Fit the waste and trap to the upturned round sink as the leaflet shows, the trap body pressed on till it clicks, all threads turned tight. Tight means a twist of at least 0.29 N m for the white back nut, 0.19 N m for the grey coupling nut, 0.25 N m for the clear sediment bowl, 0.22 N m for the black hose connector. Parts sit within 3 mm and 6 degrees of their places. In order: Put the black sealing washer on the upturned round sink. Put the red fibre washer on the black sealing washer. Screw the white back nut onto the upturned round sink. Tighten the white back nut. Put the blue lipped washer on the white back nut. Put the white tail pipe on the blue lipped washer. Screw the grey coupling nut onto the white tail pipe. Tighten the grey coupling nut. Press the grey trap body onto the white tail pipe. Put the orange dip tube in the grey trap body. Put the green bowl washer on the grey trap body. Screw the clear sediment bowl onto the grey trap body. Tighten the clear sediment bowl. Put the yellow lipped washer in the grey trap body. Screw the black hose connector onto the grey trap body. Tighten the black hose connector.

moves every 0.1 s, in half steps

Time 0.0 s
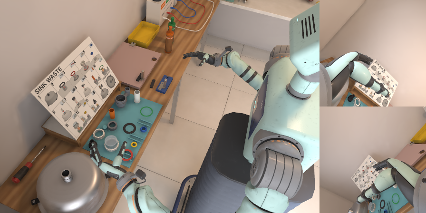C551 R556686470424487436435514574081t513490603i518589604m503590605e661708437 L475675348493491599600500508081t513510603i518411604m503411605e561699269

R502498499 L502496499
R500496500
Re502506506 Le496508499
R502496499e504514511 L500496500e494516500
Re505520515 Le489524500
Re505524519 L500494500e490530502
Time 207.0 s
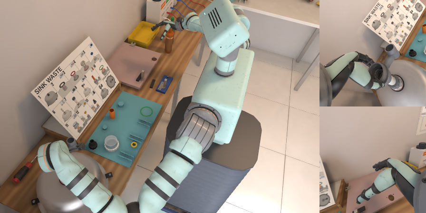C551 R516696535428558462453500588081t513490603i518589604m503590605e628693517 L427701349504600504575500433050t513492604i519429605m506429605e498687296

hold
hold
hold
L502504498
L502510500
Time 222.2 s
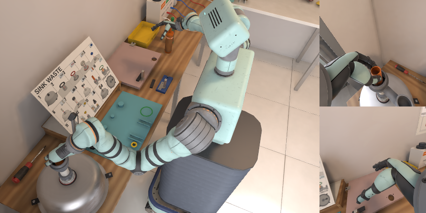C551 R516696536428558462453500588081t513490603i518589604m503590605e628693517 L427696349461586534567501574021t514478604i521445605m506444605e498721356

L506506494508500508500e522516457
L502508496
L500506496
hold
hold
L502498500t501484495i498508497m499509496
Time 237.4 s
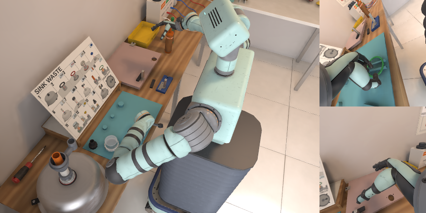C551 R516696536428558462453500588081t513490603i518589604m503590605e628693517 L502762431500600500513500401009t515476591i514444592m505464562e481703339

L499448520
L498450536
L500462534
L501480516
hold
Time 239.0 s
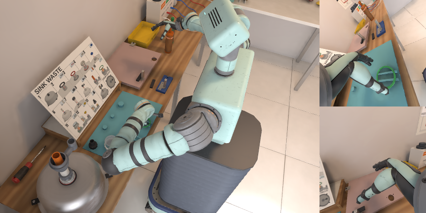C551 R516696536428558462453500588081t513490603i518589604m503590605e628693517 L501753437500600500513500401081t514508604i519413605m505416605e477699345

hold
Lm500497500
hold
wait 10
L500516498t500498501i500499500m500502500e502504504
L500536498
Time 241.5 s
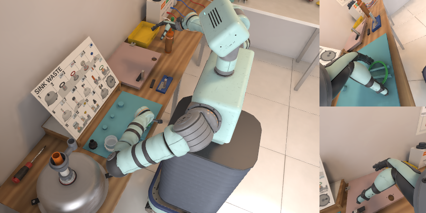C551 R516696536428558462453500588081t513490603i518589604m503590605e628693517 L501765437500600500513500401079t513506604i520415605m505414605e481704346

Li500504500m500505500
Lt500496500i500505500m500505500
Lt500497500i500505500m500505500
Lt500497500i500505500m500505500
Lt500496500i500504500m500505500
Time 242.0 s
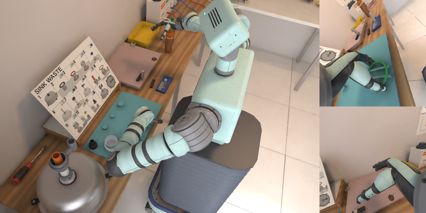C551 R516696536428558462453500588081t513490603i518589604m503590605e628693517 L501765437500600500513500401066t513501605i520422605m505421605e481704346

Lt500501500i500499500m500505500
Lt500499500i500501500m500501500
Lt500495500i500503500m500502500
L500496498t500489501i500505500m500502500
L500484498t500491501m500503500
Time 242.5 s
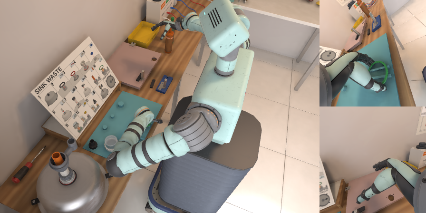C551 R516696536428558462453500588081t513490603i518589604m503590605e628693517 L501765437500600500513500401065t513500605i520423605m505423605e481704346

L502472498t500490501i500505501m500505500
L502460498
L500454498
L500468498t500491500
hold
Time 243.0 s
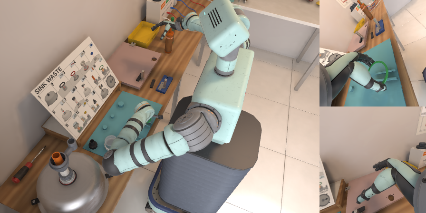C551 R516696536428558462453500588081t513490603i518589604m503590605e628693517 L501756437500600500513500401064t513499605i520423606m505423605e478701345

hold
hold
L491460488500494500500
L481422475500488498500
L474408465500486498500e470438468
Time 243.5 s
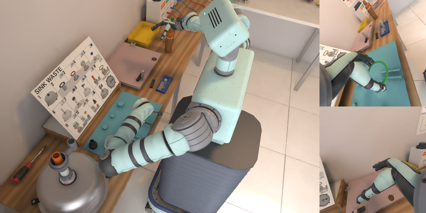C551 R516696536428557462453500588081t513490603i518589604m503590605e628693517 L498745434501600500519500402064t513500604i520423606m505423605e476696343

L466406458500486498500
L461410450500486496500
L455418444500484496500
L449424437500484498500
L445430431500484498500
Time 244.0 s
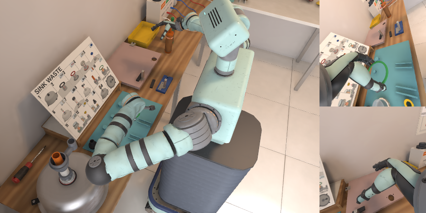C551 R516696536428557462453500588081t513490603i518589604m503590605e628693517 L486723419503600502533501406064t513500604i520423606m505423605e471676327

L442440427500484498500
L438448425500486498500t502491501i499505500
L436452423500486498500
L436454423500484498500
L436456423500484496500
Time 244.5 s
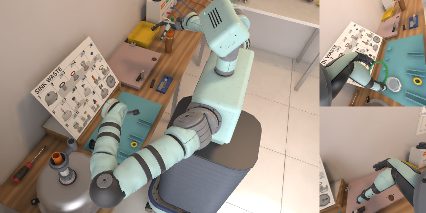C551 R516696535428557462453500588081t513490603i518589604m503590605e628693517 L469710399505600503547500412064t514500605i520423605m505423605e481656305

L436456423500484498500
L436456423500484498500t499490500
L436458423500484498500
L436458423502486498500
L438456423502486498500
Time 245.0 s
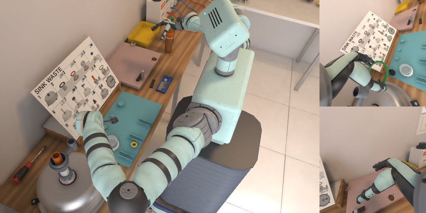C551 R516696535428558462453500588081t513490603i518589604m503590605e628693517 L451698377507600506559501419064t513500604i520423605m505423605e495643293

L436456423500484498500
L436458423500484498500
L436464421500484500500
L436470421500484500500
L440490425500486498500
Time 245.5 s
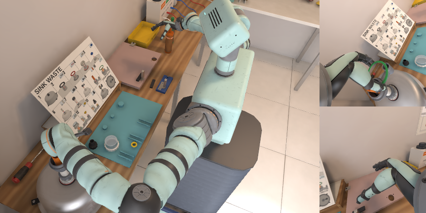C551 R516696535428558462453500588081t513490603i518589604m503590605e628693517 L433689356507599508570500429064t513500604i520423605m505423605e502638290

L447514433502486500500
L468536458
L491548484498496500500
L502532498
L504510502
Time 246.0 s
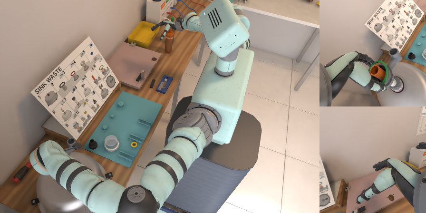C551 R516696535428558462453500588081t513490603i518589604m503590605e628693517 L427698348508599508574500433064t513500604i520423605m505423605e500640290

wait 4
L502496500
hold
hold
hold
L502502500500500502500
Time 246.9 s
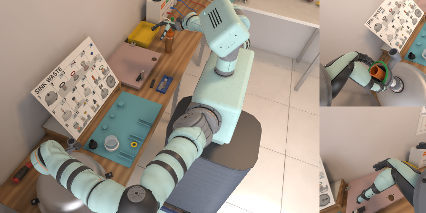C551 R516696535428558462453500588081t513490603i518589604m503590605e628693517 L427698348507599508574500433064t513500604i520423605m505423605e500641290

L504508502498500504500
L504508500
L502506500
L502504500
L502502500
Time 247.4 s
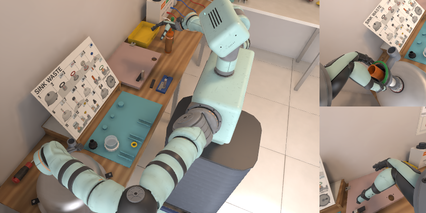C551 R516696535428558462453500588081t513490603i518589604m503590605e628693517 L427700349506600507574501433064t513500604i520423605m505423605e500641290

L504502500496500504500
L504504500494500506500
L504504500492500508500
L504504500490500509500
L502506500
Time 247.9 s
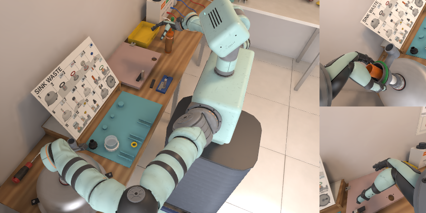C551 R516696535428558462453500588081t513490603i518589604m503590605e628693517 L427702349500600501574500433064t513500604i520423605m505423605e501641290

L502506500
L502504500
hold
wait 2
Lt500495501i500502500m500502500
Lt500501500i500501500m500501500
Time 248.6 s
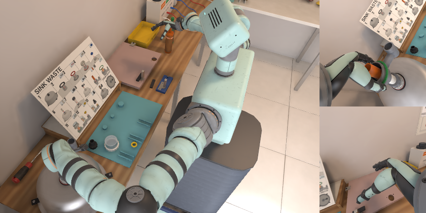C551 R516696535428558462453500588081t513490603i518589604m503590605e628693517 L427704349500600500574500433064t513500604i520423605m505423605e500641290

Li500499500m500499500
Lt500501500i500498500m500498500
L502496500t500501500i500497500m500497500
Lt500503500i500497500m500497500
Lt500505500i500494500m500493500
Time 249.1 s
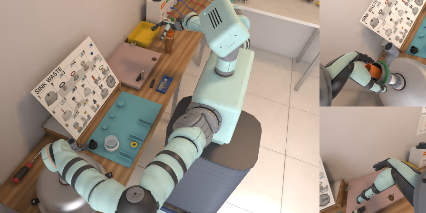C551 R516696535428558462453500588081t513490603i518589604m503590605e628693517 L427703349500600500574500433070t513503604i520420605m505420605e500641290

hold
Lm500496500
hold
hold
L502496498
L502486498
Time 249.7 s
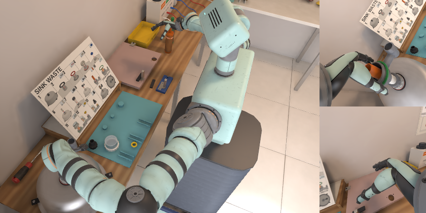C551 R516696535428558462453500588081t513490603i518589604m503590605e628693517 L427703349500600500574500433080t513507604i520415605m505415606e500641290

L502470500
L502456500
L504444500
L504450500
L502476498
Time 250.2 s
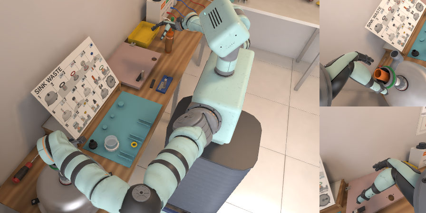C551 R516696535428558462453500588081t513490603i518589604m503590605e628693517 L427692349499600500574500433079t513507604i520415605m505415606e502638290

hold
hold
L502496500
L513500515500498500500t500499500
L532508542500494500500
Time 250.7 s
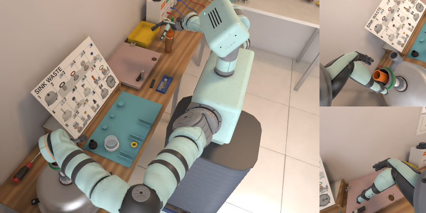C551 R516696535428558462453500588081t513490603i518589604m503590605e628693517 L429693351500600500575500434079t513507604i520415605m505415606e502638290

L545514562500490500500
L552516575500486500500
L554518579500486500500
L556522579502486500500e465518520
L554528577502486500500
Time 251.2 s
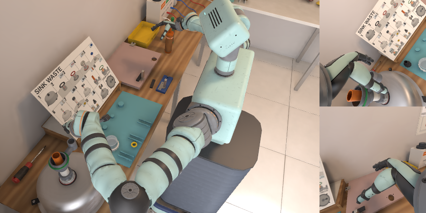C551 R516696535428558462453500588081t513490603i518589604m503590605e628693517 L443699372499600500583500444078t513506604i520415605m505415606e496642293

L552536573502486500500
L549546567502486498500
L547558562500486498500
L541566556500488500500
L537572550502488500500
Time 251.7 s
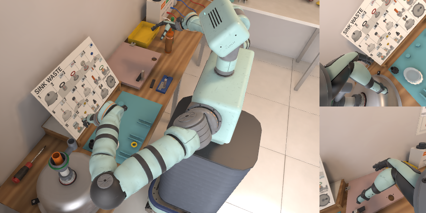C551 R516696535428558462453500588081t513490603i518589604m503590605e628693517 L455715390500600500589500455079t513506604i520415605m505415606e481656304

L534578544502486500500
L528584537502486500500
L524588531500486500500
L521590525500486500500e494574544
L517584521502488500500e500566538
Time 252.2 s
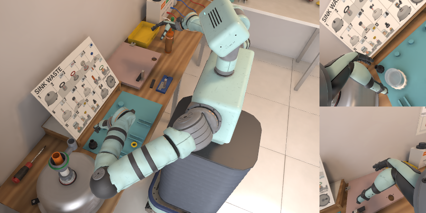C551 R516696535428558462453500588081t513490603i518589604m503590605e628693517 L461739400500600501594500467079t513506604i520415605m505415606e476678318

L513574515500492500500e507558528
L510552509500496500500e507540518
L506520502
hold
hold
hold
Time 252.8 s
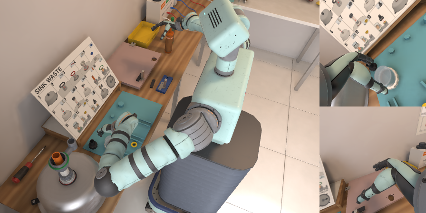C551 R516696535428558462453500588081t513490603i518589604m503590605e628693517 L463749402500600501595500470079t513506604i520415605m505415606e477686322

hold
L500498498
hold
L500498496
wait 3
L500516500
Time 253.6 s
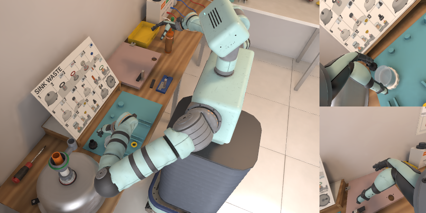C551 R516696535428558462453500588081t513490603i518589604m503590605e628693517 L463749402500600501595500470079t513506604i520415605m505415606e477686322

L502536500
L502540500498500502500
L500538500
L500530498
L502518498
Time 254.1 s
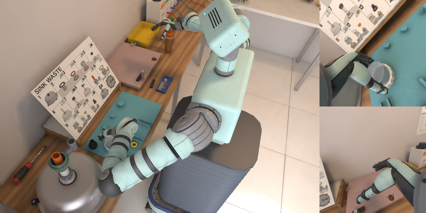C551 R516696536428558462453500588081t513490603i518589604m503590605e628693517 L462759402500600500595500470079t513506604i520415605m505415606e479692324

L502508498
hold
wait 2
Lt500494500i500505500m500504500
hold
Lt500494500m500504500
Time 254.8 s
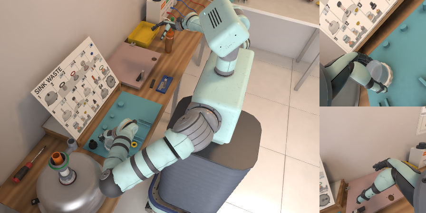C551 R516696536428558462453500588081t513490603i518589604m503590605e628693517 L462761402500600500595500470073t513503604i520418606m505417605e479693324

Lt499495500i500504500m500505500
Lt499494500i500504500
Lt500494500i500504500m500505500
Lt500494500i500504500m500505500
Lt500495500i500504500m500505500
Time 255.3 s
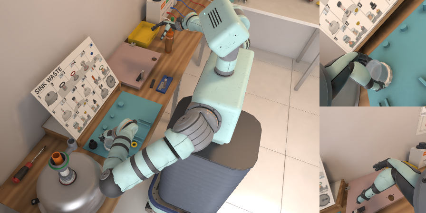C551 R516696536428558462453500588081t513490603i518589604m503590605e628693517 L462761402500600500595500470058t513495604i520424605m505424605e479693324

Lt500499500i500499500m500505500
Lt500496500i500501500m500501499
Lt501489500i500504500m500504499
Lt501482499i500508500m500507499
L502490498
L502478498t501482498i499509500m500509499
L500466498e490480497
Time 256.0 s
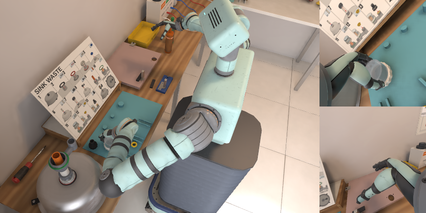C551 R516696536428558462453500588081t513490603i518589604m503590605e628693517 L462759402500600500595500470055t513493605i520425605m505425605e479692324

L502454498e488474497
L502460498e492480498
L500480500
L500492500
hold
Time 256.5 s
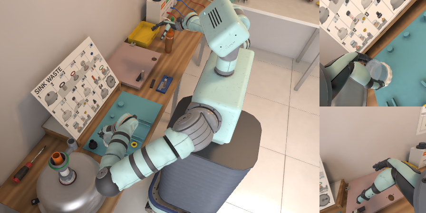C551 R516696536428558462453500588081t513490603i518589604m503590605e628693517 L463752402500600500595500470054t513492605i520425605m505425605e477688323

hold
R475498471500496500500t500505501i500495501m500494500 L496462492500496500500
R451498443500490502500t500511501i500489501m500489500 L493424488500494500500
R438500429500488502500i500488501m500488500 L493408486500494500500
R432500422498488502500t500512500i500488500m500488500 L491402484500494500500e485436485
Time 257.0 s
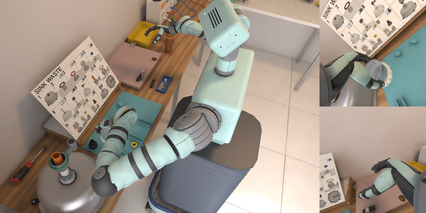C551 R505697523430557457447500585066t513500605i518578606m503579605e620696520 L461736400499600500597500474054t513492605i520425605m505425605e476681320

R432500422498488502500t500506500i500498500m500496500 L491398482500494500500e487428487
R432498422498486502500t500513500i500493500m500496500 L491396484500492498500
R434498419498486502500t500503500i500499500e414534504 L491396482500492498500
R436500417498486502500t500503500i500497500m500495500e412536494 L489398477498494500500
R440500415500486502500t500508500i500496500e414532490 L484400469498494500500t500484498
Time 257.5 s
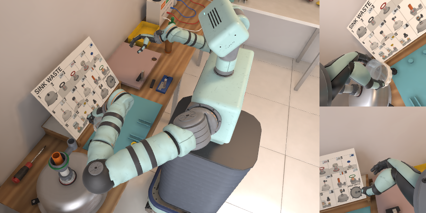C551 R488698503435555448438501579051t513509605i518572606m504573605e597705522 L458711396500600500598500480054t513492605i520425605m505425605e474662316

R444500411500486502500t502526495i500484498m500492499 L476404461500492500500
R451500407498486502500t500502500i500499500m500499500 L470414450500492500500
R457500406498486502500t500492500i500503500 L463424442500492500500
R461500404498486502500m500502500 L457438432500492500500
R465500402498486502500i500503500 L454450426500494500500
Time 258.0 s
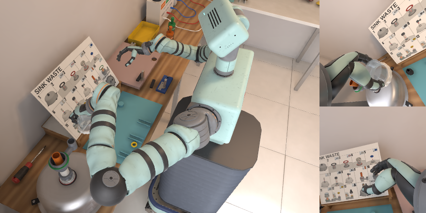C551 R473699475442553438427501569046t513511604i518569605m504570605e576712514 L447688379500600500599500487054t513492604i520425605m505425605e483646303

R471500400498486502500 L450464419500494500500
R477502401498486502500t500499500 L448476417498492500500
R481502399498486502500 L448482417498492500500
R479500399498486502500 L448488417500492500500
R477500401498488502500 L452498423500494502500
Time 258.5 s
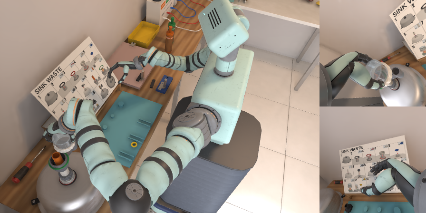C551 R467700449449551431420500560048t513509604i518570605m504570605e560718501 L434684358501600500600499493054t513492604i520425605m505425605e497639293

R475500403498488502500e449504447 L459510436500494502500
R473498404498488504500e449498449 L476528461
R471498406496488504500e451496447 L493540484
R467498406496488502500e449490447 L502528498
R463498406496488502500e440470467
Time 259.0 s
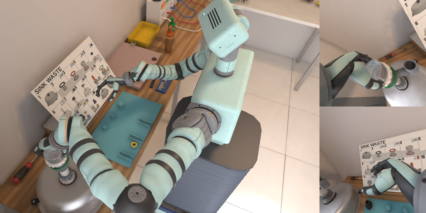C551 R457700418457548424413500549048t513509604i518570605m504570605e545718485 L427691348500600500600500496054t513492604i520425605m505425605e500639291

R461498408494488504500e429450486 L504498502
R458498412494490504500e427442486
R456496412496490502500e436450463
R456496412496490502500e449462441
R462496418496492502500e461470438
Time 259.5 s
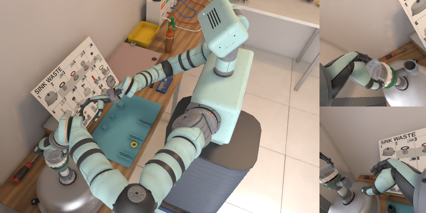C551 R445700392464544418408500540048t513509604i518570605m504570605e528705476 L427692348500600500600500496054t513492604i520425605m505425605e500639291

R469496432496494502500e469474444
R482496463496496502500
hold
R502496504
hold
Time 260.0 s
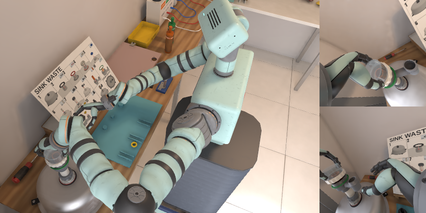C551 R442700385466542416407500538048t513509604i518570605m504570605e524702468 L427692349500600500600500496054t513492604i520425605m505425605e500640291

hold
hold
R502494502 L504496500
R504494504
hold
